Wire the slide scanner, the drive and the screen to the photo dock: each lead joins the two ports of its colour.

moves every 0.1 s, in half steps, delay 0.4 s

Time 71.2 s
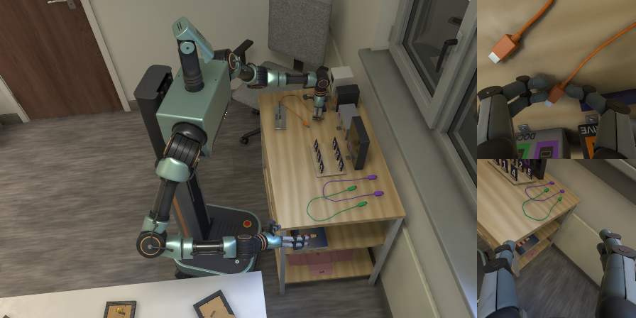C551 R518857441574549545565462435126t500425646i512574647m488574647e397812415 L568889631499600495526505597025t500522629i512480630m488480630e492816625

L498492501498508492500
L497496499500504496500
hold
hold
hold
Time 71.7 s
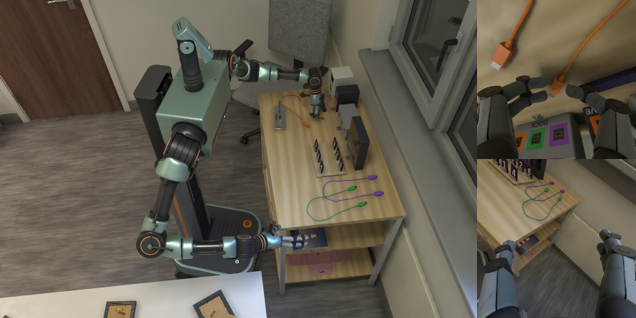C551 R518857441574549545565462435126t500425646i512574647m488574647e397812415 L569886631514599493542500591025t500521629i512480630m488480630e483814634

hold
L501504502500502500500t500504500i500496500m500496500
L501514502500504500500
L501522502500506500500t500503500i500497500
L500524500500506500500
L498518501
L498510501
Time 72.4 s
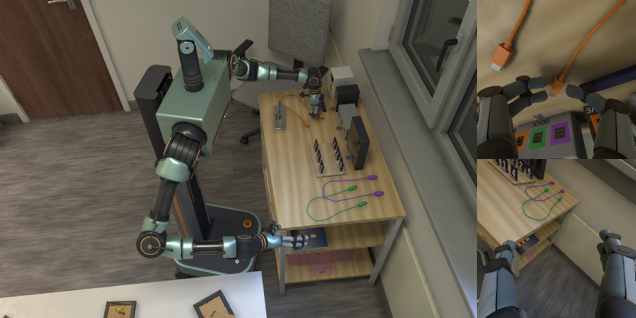C551 R518857441574549545565462435126t500425646i512574647m488574647e397812415 L569886631515599493544500590026t500522629i512479630m488480630e482813634

hold
hold
Lt500494500i500504500m500504500
Lt500493500i500505500m500505500
L498500501
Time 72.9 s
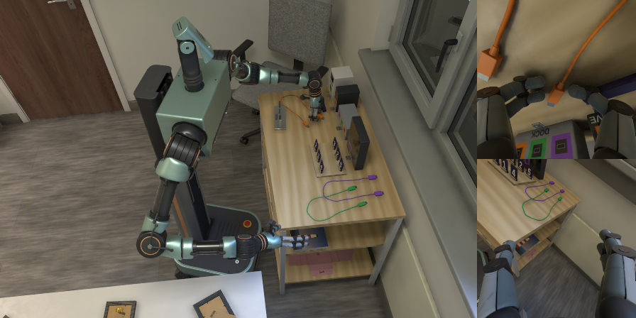C551 R518857441574549545565462435126t500425646i512574647m488574647e397812415 L569892631515599492547500588032t500525629i512476630m488476630e483816631

Li500505500m500505500
Li500504500m500505500
Lt500498500i500504501
Lt500503500i500504501m500499500
Li500504501
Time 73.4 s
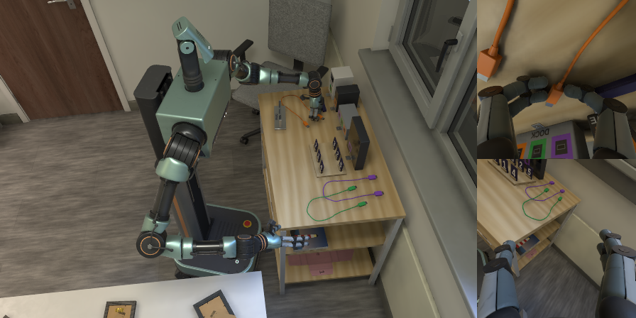C551 R518857441574549545565462435126t500425646i512574647m488574647e397812415 L569892631515599492547500588021t500519629i512481630m488481630e483816631

Li500505500
Lt500501500i500505500
Li500505500
Li500504500
Li500504501
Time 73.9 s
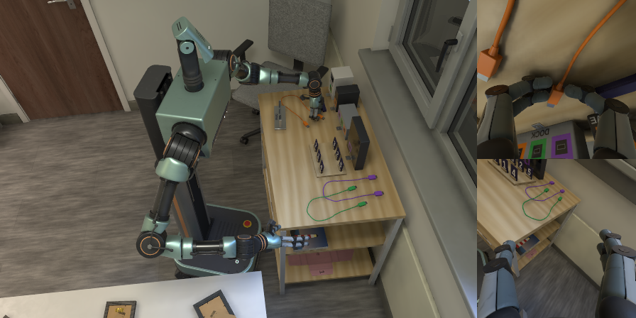C551 R518857441574549545565462435126t500425646i512574647m488574647e397812415 L569892631515599492547500588019t500520630i512487630m488482630e483816631

Li500504500
Lt500490496i500504497m500506497
Lt500483491i500509493m500513494
Lt500478487i500513490m500517491
Lt500485491i500511494m500513494
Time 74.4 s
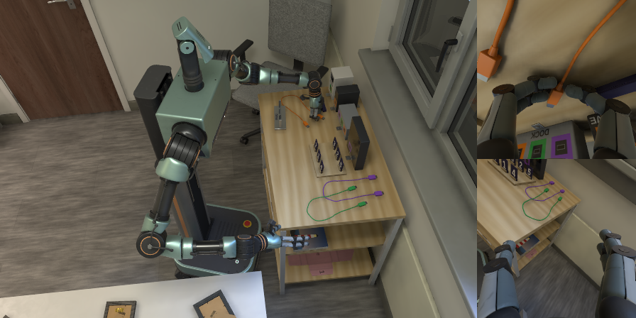C551 R518857441574549545565462434126t500425646i512574647m488574647e397812415 L569892631515599492547500588016t500521630i512493630m488482630e483816631

Lt500485490i500511495m500513494
L497498499t500484489m500514494
L497500499t500482488i500511495m500514494
Li500511494m500515494
Lt500481486i500512493
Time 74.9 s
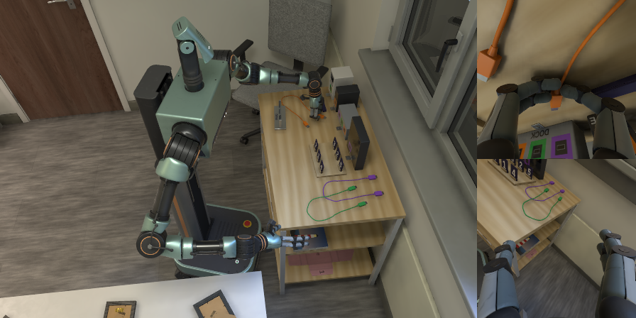C551 R518857441574549545565462435126t500425646i512574647m488574647e397812415 L569892631515599492547500588005t500514629i512498627m488486628e483816631

Lt500479485i500514492m500517492
Lt500479484
Li500514491
Lt500478483m500518491
Lt500478484
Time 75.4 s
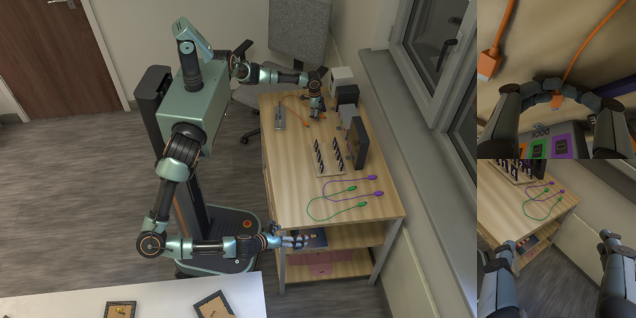C551 R518857441574549545565462435126t500425646i512574647m488574647e397812415 L569892631515599492547500588004t500514630i512499628m488487629e483816631

Lt500485489i500505495m500511495
Lt500499496i500489500m500499499
Lt500510500i500479502m500490501
Lt500513501i500477502m500488501
Lt500512501i500481501m500489501
Lt500508501i500486501m500495500
Li500490501m500499500
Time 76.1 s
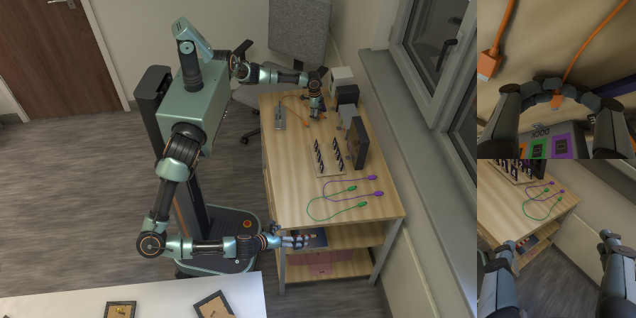C551 R518857441574549545565462434126t500425646i512574647m488574647e397812415 L569892631515599492547500588005t500514630i512497629m488487630e483816631

Lt500501500
Lt500500499i500496501
Lt500498499i500498501
Li500499502
Li500500502
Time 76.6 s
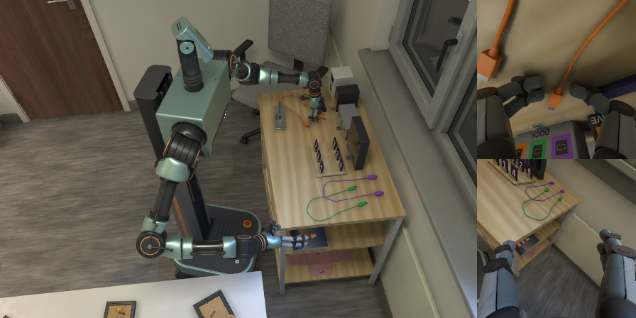C551 R518857441574549545565462434126t500425646i512574647m488574647e397812415 L569892631515599492547500588035t500527630i512474630m488475630e483816631

hold
Li500501502
Li500501502
Li500502502
hold
Li500502502
hold
Li500502501
hold
L499496503
L499490503i500502501
L499480503i500501500
L499474503i500500499
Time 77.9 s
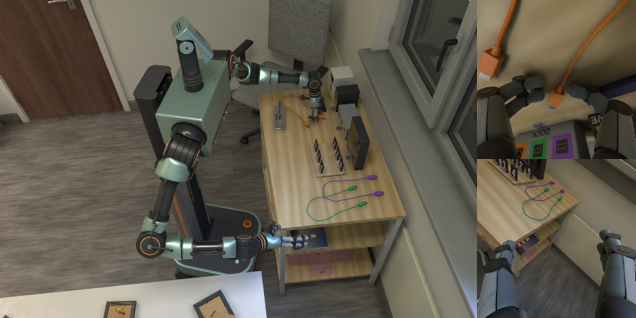C551 R518857441574549545565462434126t500425646i512574647m488574647e397812415 L569891631514599492547500588033t500525629i512475631m488476631e483816631

L498476501499500498500
L498482501
L498490501
hold
hold
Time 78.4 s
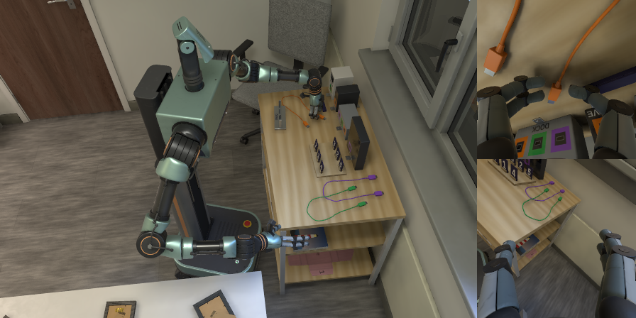C551 R518857441574549545565462435126t500425646i512574647m488574647e397812415 L569888631515599492547500588032t500525629i512477631m488476631e483814633

hold
L501500497500506500500i500501500
L503502496500514500500t500494498i500505498m500505498
L502502495500522500500t500497500i500504500m500503500
L503504494500528500500t500495498i500504498m500504498
L503506494500526500500t500489495i500509496m500509496
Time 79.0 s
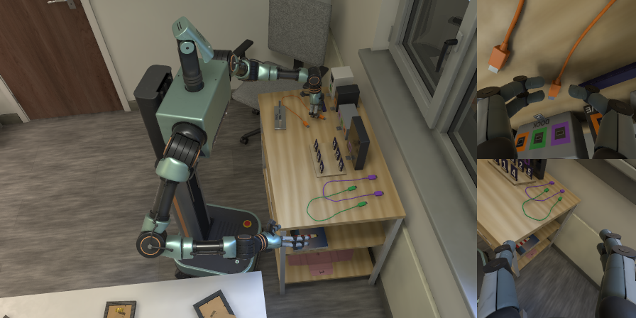C551 R518857441574549545565462435126t500425646i512574647m488574647e397812415 L569886631515599492548500588032t500525629i512476631m488476631e482813635

L502510495501520502500t500499500i500502500m500501500
L501514497500510500500t500495499i500506499m500506499
L497516499500504500500t500505504i500495503m500496503
L498514501m500497502
L497512499t500506504i500495502
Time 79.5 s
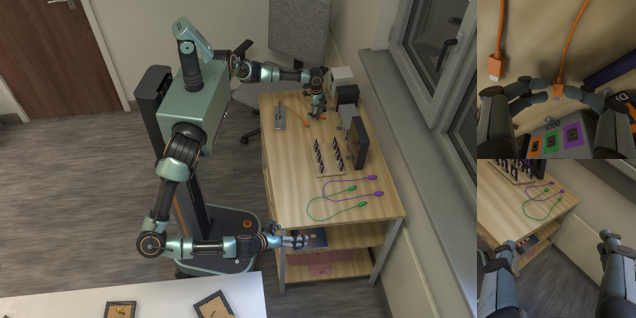C551 R518857441574549545565462435126t500425646i512574647m488574647e397812415 L570888630513599489565500576016t500516626i512484628m488483628e485814632

L496512500t500507505
Lt500507505
Lt500508506
Lt500508507
Lt500509508
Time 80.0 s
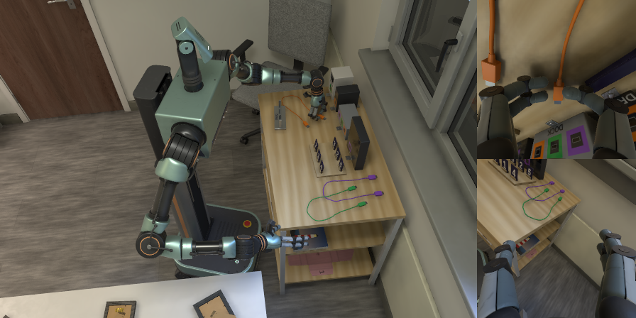C551 R518857441575549545565462434126t500425646i512574647m488574647e397812415 L571890629513599489568499574019t500517626i512480631m488480630e486815630

L498506501t500510509
L498500501
L498492501t500509508
L497484499t500503503
L498474501t500496497
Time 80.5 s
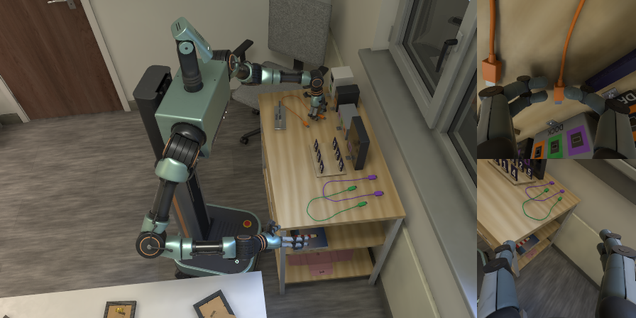C551 R518857441575549545565462434126t500425646i512574647m488574647e397812415 L571890629513599489568499574021t500519626i512480631m488480630e486815630

L496478500t500494495
Lt500494496
Lt500497498
L500498500
hold
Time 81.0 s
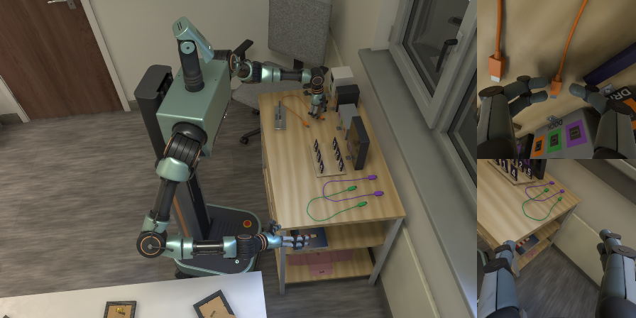C551 R518857441574549545565462435126t500425646i512574647m488574647e397812415 L571887630512599489568500574028t500526633i512480631m488480630e486814632

hold
L498500501500508500500
L498502501500516500500
L500506500500524500500
L501510502502528499500
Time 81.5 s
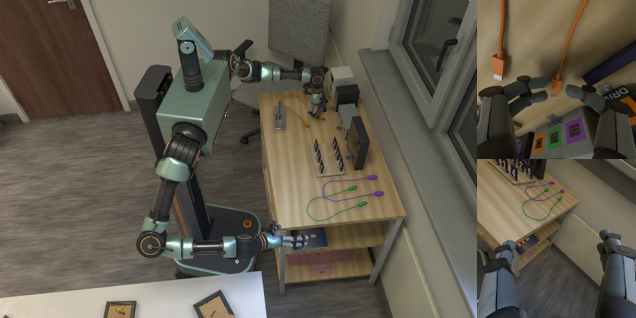C551 R518857441574549545565462435126t500425646i512574647m488574647e397812415 L571886630512599489567500574024t500521630i512480631m488480630e485814632

L500514500502522499500
L497518499500512500500
L497516499
L500512500
L500506500
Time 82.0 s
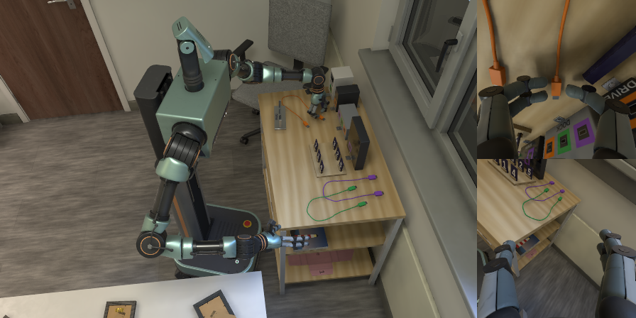C551 R518857441574549545565462435126t500425646i512574647m488574647e397812415 L571888630510599487580500560024t500521630i512480631m488480630e487814631

L498502501
hold
hold
Lt500497500i500503500m500503500
Lt500496500i500505500m500505500
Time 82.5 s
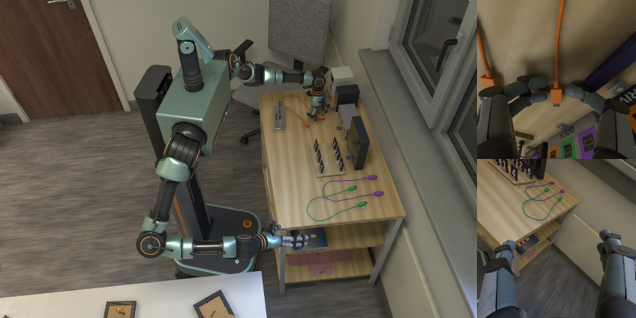C551 R518857441574549545565462435126t500425646i512574647m488574647e397812415 L571892630509599487582500558024t500521630i512480630m488480630e489815628

Lt500496500
Lt500496499i500505500m500505500
Li500505500m500505500
Lt500497500i500505500m500505500
Lt500502500i500505500m500499500
Li500505500m500499500
Lt500497498i500501499m500503498
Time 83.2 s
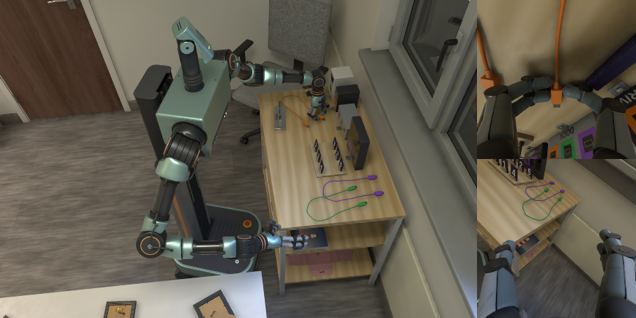C551 R518857441574549545565462435126t500425646i512574647m488574647e397812415 L571892630509599487582500558014t500517629i512486630m488485630e489815628

Lt500488494i500506496m500510495
Lt500481489i500510493m500515492
Lt500480487i500514491m500517490
Li500514491
L498498501i500514491m500518490
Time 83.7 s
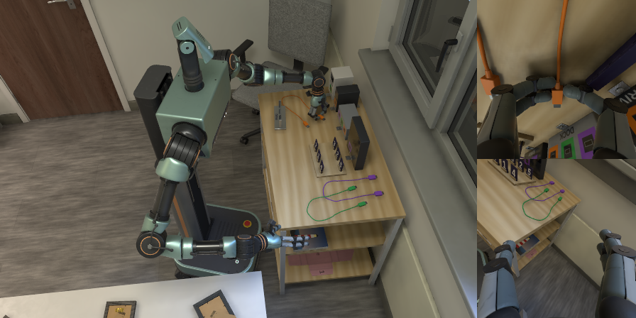C551 R518857441574549545565462435126t500425646i512574647m488574647e397812415 L571892630509599487582500558011t500517629i512491630m488487630e489815628

hold
Lm500519490
hold
hold
L498490501
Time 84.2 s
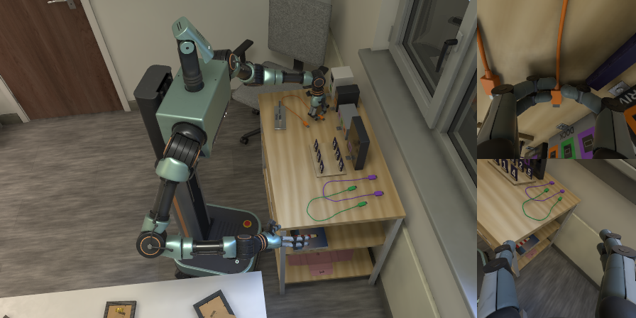C551 R518857441574549545565462435126t500425646i512574647m488574647e397812415 L571892630509599487582500558008t500514629i512492629m488487630e489815628

L498480501500498500500t500480486i500514491
L499466503501492497500
L499456507503486496500
L501446511505474493500
L503442514508462489500
L505446518508452489500
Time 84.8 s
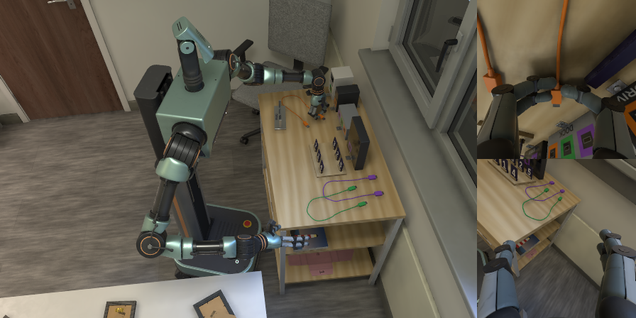C551 R518857441574549545565462435126t500425646i512574647m488574647e397812415 L571890630509599487581500558007t500514629i512492629m488487631e488815629

L507456521505446488500
L510474524501442493500
L508492525494440497500
L511506526488442502500
L511514526487446505500
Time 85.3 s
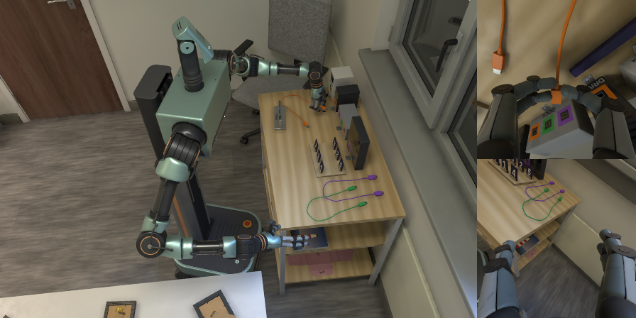C551 R518856441574549545565462435126t500425646i512574647m488574647e397812415 L572877634519598497562491578007t500514629i512492629m488487631e482809639

L516520521488456504500
L517524516491466505500
L519524510495480503500
L518520504498492501500
L514514502
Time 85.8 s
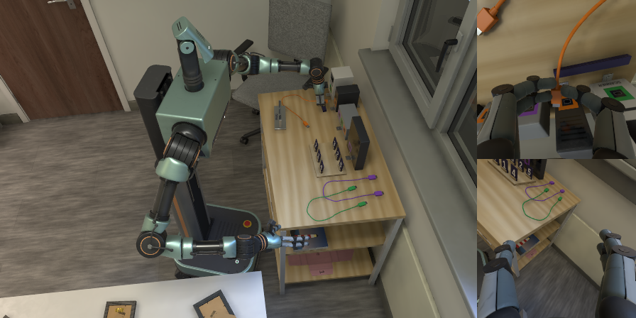C551 R518857441574549545565462435126t500425646i512574647m488574647e397812415 L575875641520598502513496599007t500514629i512492629m488487631e484808638

L509510500
L502504499502500499500
hold
hold
L501496502501500497500
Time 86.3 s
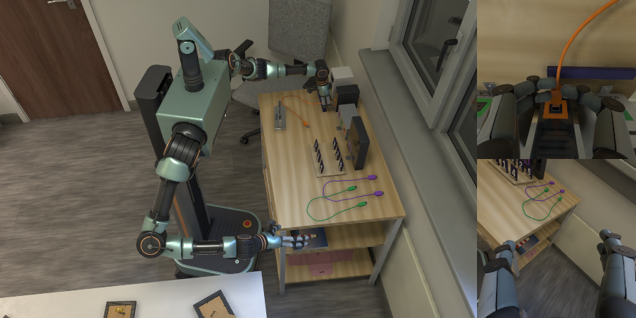C551 R518857441574549545565462435126t500425646i512574647m488574647e397812415 L580882643518598500496501600007t500514629i512492629m488487631e492811631

L503494501500500496500
L507496501
L512498501
L513498500
L513496500
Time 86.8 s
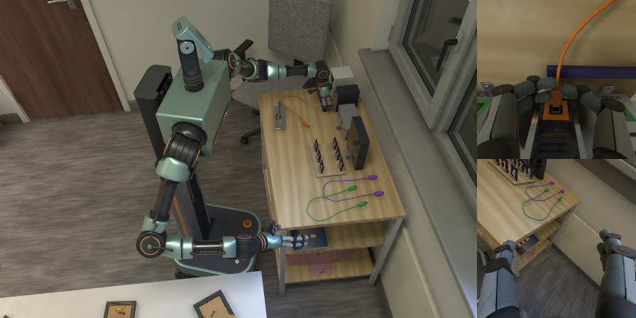C551 R518857441574549545565462435126t500425646i512574647m488574647e397812415 L581882643518598501496500600007t500514629i512492629m488487631e493811630

L513496500
L514496502
hold
L507498501
L507498501
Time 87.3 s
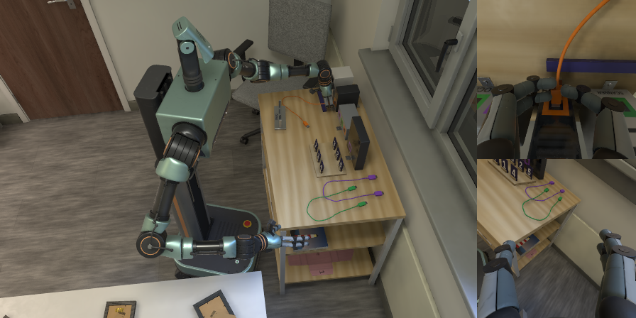C551 R518857441574549545565462435126t500425646i512574647m488574647e397812415 L584882643519598501496500600007t500514629i512492629m488487631e496811628

hold
hold
L512496501
L516496501
L521494501
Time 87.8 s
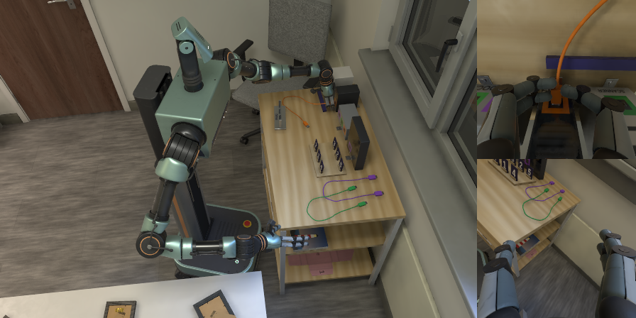C551 R518856441574549545565462435126t500425646i512574647m488574647e397812415 L585882644519598501496500600007t500514629i512492629m488487631e497811627

L521494501
hold
hold
hold
L509494500
L504496500
